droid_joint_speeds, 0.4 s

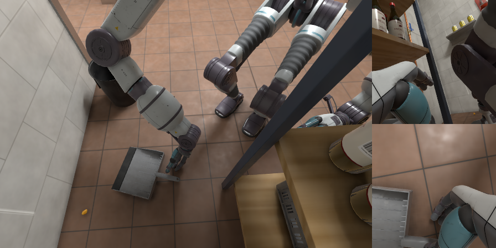R joints 95 27 -121 95 18 -58 -71, 559 -78 66, 81 0 -59, -59 0 -81, 52, tips 21 22 153, 30 94 155, 6 94 154. L joints -30 26 5 115 0 54 25, 204 254 347, 67 -48 -56, -62 5 -78, 119, tips 21 14 152, 30 -130 154, 6 -130 154. Torso joints 85. Camera 703 155 978, -37 -33 -87, -66 75 -1

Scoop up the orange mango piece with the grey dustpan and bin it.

[-0.02, -0.02, 0.00, -0.07, 0.00, 0.04, -0.01, 0.56, 0.000, 0.000, 0.000, 0.000, 0.000, 0.000, 0.000, 0.000, 0.000, 0.00, 0.00, 0.00, 0.00, 0.00, 0.00, 0.00, 0.00, 0.000, 0.000, 0.000, 0.000, 0.000, 0.000, 0.000, 0.000, 0.000, 0.000]
